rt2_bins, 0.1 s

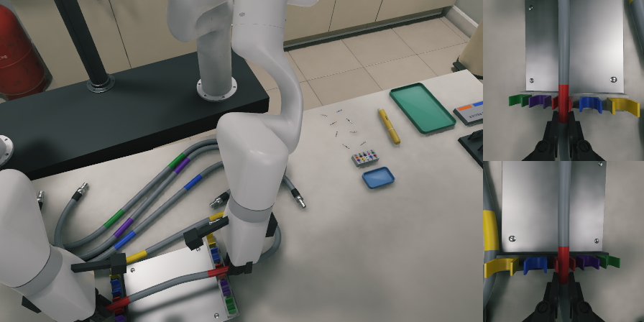R 604 -106 48, 25 22 -94, 97 -5 24, 12. L 624 159 50, 22 -29 -93, -96 9 -25, 13. Camera 848 78 727, -53 23 -82, 39 92 0

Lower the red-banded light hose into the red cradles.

0 128 128 128 128 128 128 142 128 128 128 128 128 128 141
